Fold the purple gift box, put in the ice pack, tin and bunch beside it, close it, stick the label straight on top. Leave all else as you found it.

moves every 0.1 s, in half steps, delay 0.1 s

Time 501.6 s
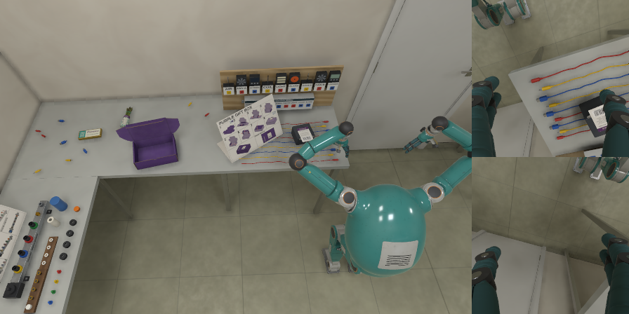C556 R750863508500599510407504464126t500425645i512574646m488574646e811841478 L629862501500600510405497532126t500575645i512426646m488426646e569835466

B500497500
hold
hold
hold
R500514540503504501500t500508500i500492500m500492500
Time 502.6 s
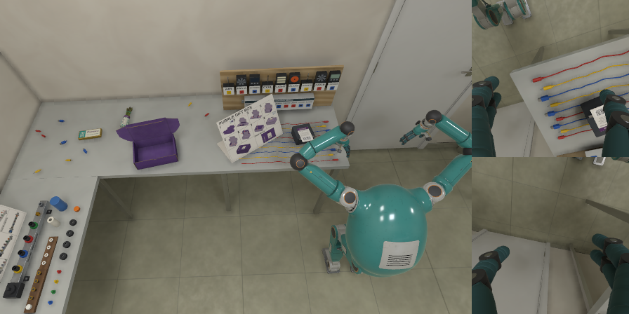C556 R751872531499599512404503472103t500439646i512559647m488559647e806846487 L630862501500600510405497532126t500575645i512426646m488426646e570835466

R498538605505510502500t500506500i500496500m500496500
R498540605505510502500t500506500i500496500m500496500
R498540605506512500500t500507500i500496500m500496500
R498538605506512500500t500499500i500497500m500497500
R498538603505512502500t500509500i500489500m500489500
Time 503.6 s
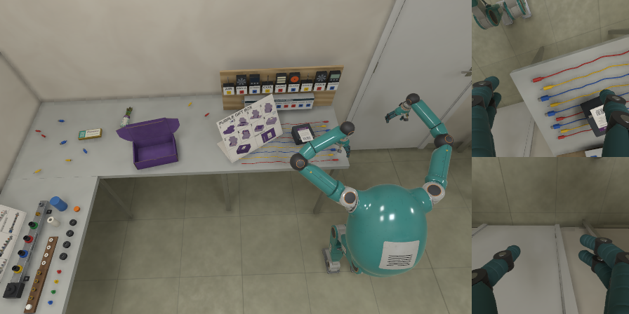C556 R750893587499598519400500493079t500451646i512547647m488547647e776855511 L630862501500600510405497532126t500575645i512426646m488426646e570835466

R499520560504506500500
R497510537
R499502513
hold
hold
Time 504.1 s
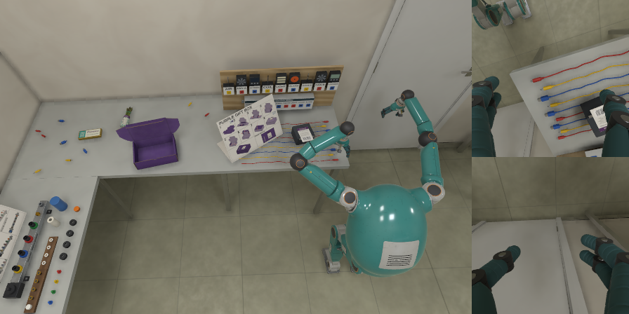C556 R750896597499598521400500497079t500451645i512548647m488547647e764856514 L630862501500600510405497532126t500575645i512426646m488426646e570835466

R498500501
hold
Re496510506
Re493520505 Le501502502
Re493518505
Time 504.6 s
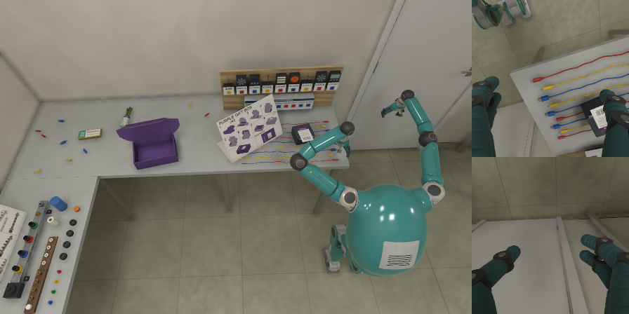C556 R750896598499598521400500497079t500451645i512548647m488547647e764858514 L630862501500600510405497532126t500575645i512426646m488426646e570835466

Re493518505
Re492520507
Re492520507
Re492522507
Re491524505
Re491524505
Re491524505
Re491524505
Re490524508
Re490526508
Re490526508
Re490526508
Re490526508
Re490526508
Re490526508
Re490526508
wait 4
R498498501
R495494504502498499500
R491488505504496499500e491504503
R488486507506496498500e492506503
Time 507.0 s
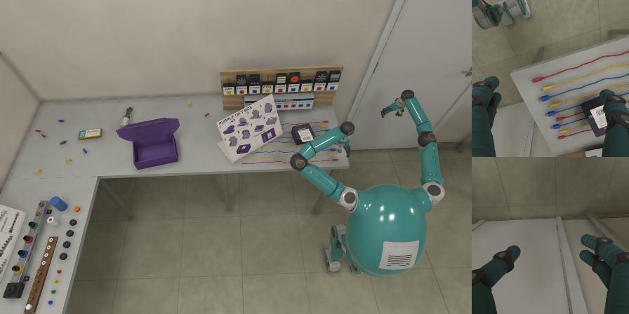C556 R749895598499598522400500496079t500451645i512548647m488547647e762858515 L630862501500600510405497532126t500575645i512426646m488426646e570835466

R488486507506496498500e491506503
R488484507506496498500e486506503 Le499504503
R488484507506496498500e484508504 Le500502504
R490482508506496498500e484506504
R493488505504496499500e484510504 Le501496497
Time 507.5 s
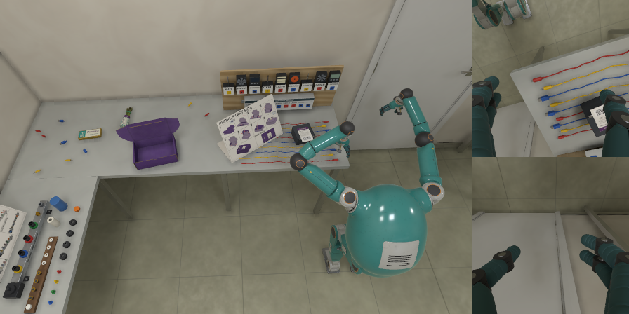C556 R746891600500596527400502492079t500451645i512548647m488547647e759860515 L630862501500600510405497532126t500575645i512426646m488426646e570836467

R497490503504498499500e486510503 Le501496497
R500492504e486510503 Le499498498
R501496502502502499500e484510504
R504502500500504500500e484514504
R508506497498504501500e487514505
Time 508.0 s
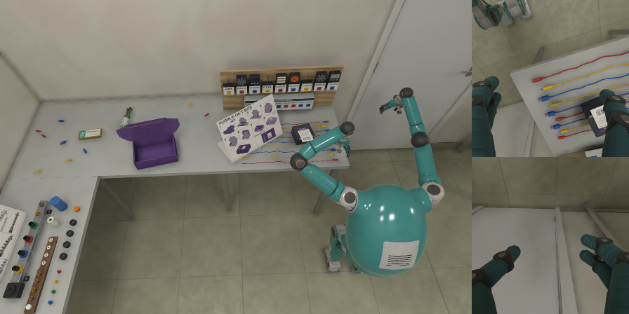C556 R745889601500596529400503491079t500451645i512548647m488547647e755863516 L630862501500600510405497532126t500575645i512426646m488426646e570835466

R509512497496504501500e488514502
R509512495496504501500e491512503
R508516493494504502500e489510504
R508518493494504500500e490510502
R508520493494504500500e494512502
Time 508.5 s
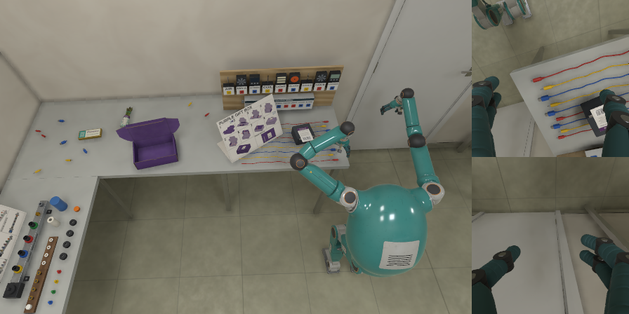C556 R748892599499597525400501495079t500451645i512548647m488547647e752866517 L630862501500600509405497532126t500575645i512426646m488426646e570836466

R506512493496502501500e494508502
R504514494494502502500e494502500
R503508497
hold
hold
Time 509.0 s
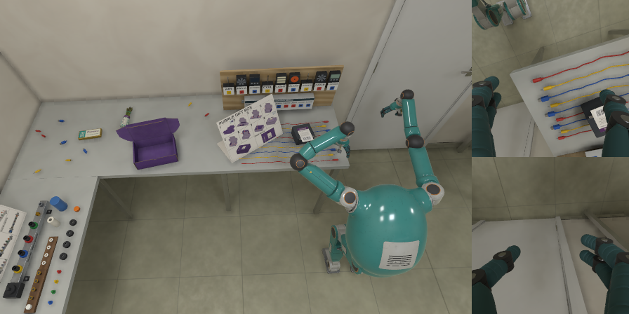C556 R749896598499598521400500497079t500451645i512548647m488547647e751868517 L630862501500600510405497532126t500575645i512426646m488426646e570836466

hold
R500500500
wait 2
B500499501
B500498502
B500496503
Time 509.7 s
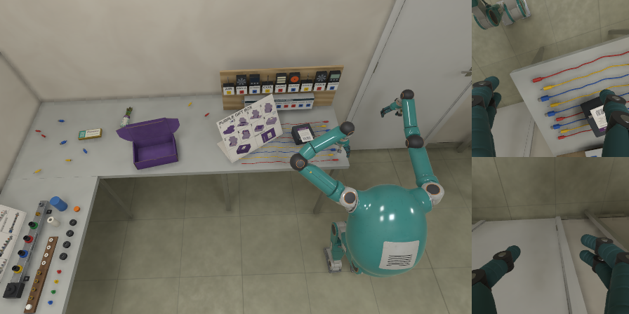C556 R749896598499598521400500496079t500451645i512548647m488547647e752868517 L631862501500600510405497531126t500575645i512426646m488426646e570836466

B500495503
B500494504
B500493506
B500491507
B500490508
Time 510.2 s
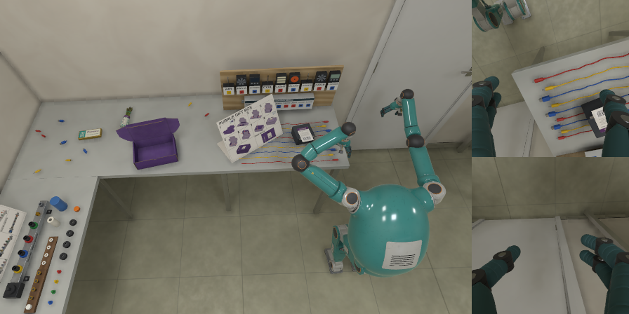C556 R749896599499598521400500495079t500451645i512548647m488547647e753868518 L632862500500600510405497530126t500575645i512426646m488426646e573836464

B500489509
B501488510
B501487510
B500485511
B500484513
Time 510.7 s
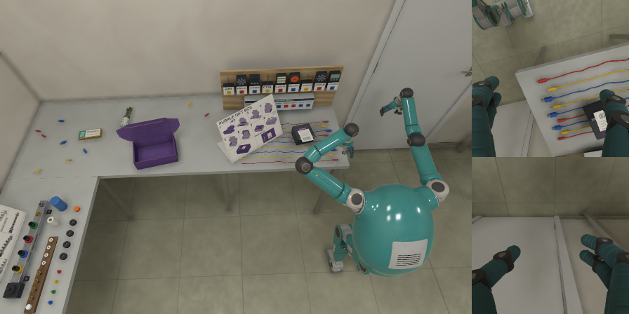C556 R748896602498598521400500491079t500451645i512548647m488547647e756868521 L636862498499600509403497526126t500575645i512426646m488426646e578836459

B500483514
B501482514
B501480515
B500479516
B500478517
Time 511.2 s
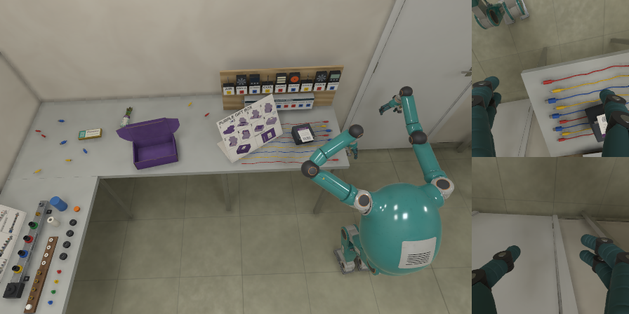C556 R748896605497598521401500485079t500451645i512548647m488547647e760868525 L641862495499600509402497521126t500575645i512426646m488426646e585836453

B501477518
B501476519
B501475520
B501474521
B501473521
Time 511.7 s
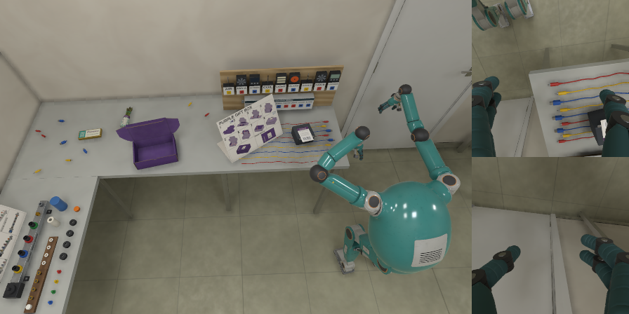C556 R747896610495598521402500478079t500451645i512548647m488547647e764868531 L649862492498600509401497513126t500575645i512426646m488426646e596836446

B501472522
B501472523
B501471523
B501469524
B501468525
